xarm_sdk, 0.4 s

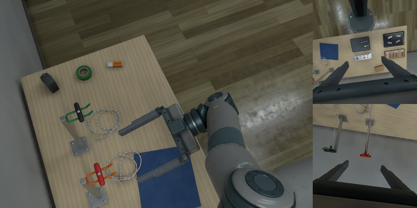R 587 -480 1109, 95 0 -30, 0 100 0, 126. L 522 -6 1247, 0 0 -100, 0 100 0, 128. Camera 612 -237 1911, -16 -40 -90, -92 39 -1
right.set_servo_cartesian([586.6, -479.8, 1109.1, 179.8, 72.7, 179.6])
right.set_gripper_position(834)
left.set_servo_cartesian([522.5, -6.4, 1247.4, 179.9, -0.1, -180.0])
left.set_gripper_position(850)

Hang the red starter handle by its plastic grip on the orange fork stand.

finish()
